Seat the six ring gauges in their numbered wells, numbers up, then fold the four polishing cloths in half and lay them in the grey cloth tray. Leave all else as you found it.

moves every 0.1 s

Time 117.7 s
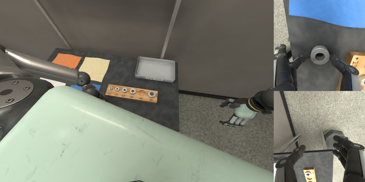C564 R617633283500600500482500402077t500452645i523546647m500547647r477546647e639533219 L436676309500600500518500598045t500534645i523409639m500471646r477410639e376558315

hold
Li500506504r500505503
Li500507504r500506503
hold
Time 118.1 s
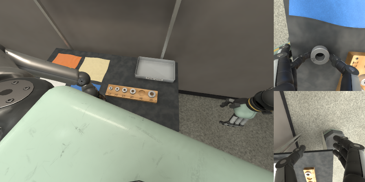C564 R617633283500600500482500402077t500452645i523546647m500547647r477546647e639533219 L436676309500600500518500598045t500534645i523417643m500471646r477415642e376558315

Li500502501r500504502
Li500502501r500505502
hold
Lr500505502
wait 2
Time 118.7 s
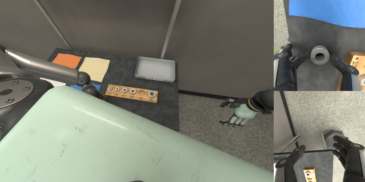C564 R617633283500600500482500402077t500452645i523546647m500547647r477546647e639533219 L436676309500600500518500598045t500534645i523420644m500471646r477422645e376558315

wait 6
L499498499
L499496499
L500494500
L500492500
